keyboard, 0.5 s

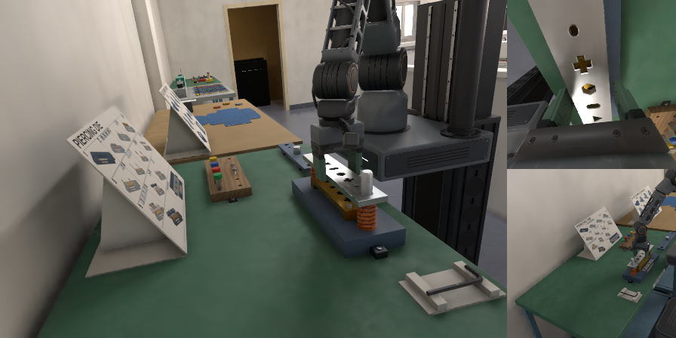R 153 264 656, 0 100 0, -98 0 -20, 66. Base. Camera 371, -4 34 94, 99 11 0

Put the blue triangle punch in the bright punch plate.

> a14 r27 w13 x32
